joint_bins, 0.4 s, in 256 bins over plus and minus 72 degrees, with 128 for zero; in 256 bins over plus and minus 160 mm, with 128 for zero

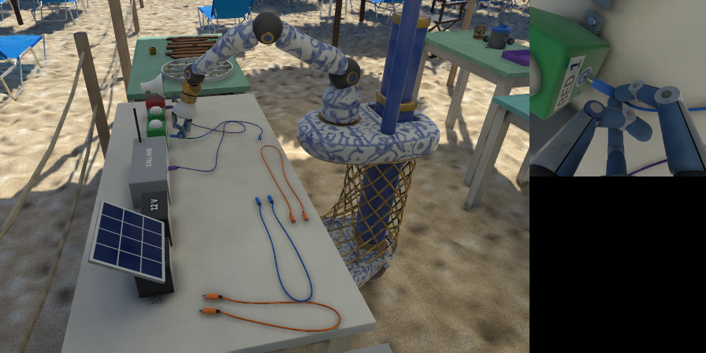R joints -9 54 -34 86 53 37 133, 660 -124 38, 32 -2 -95, -95 3 -32, 13, tips 0 29 102, 7 0 137, -7 0 137. Torso joints 522. Base. Camera 656 1270 735, -20 -82 -54, -97 23 1

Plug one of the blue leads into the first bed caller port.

134 120 140 142 145 109 105 23 128 128 128 128 128 128 128 128 128 128 128 128 128
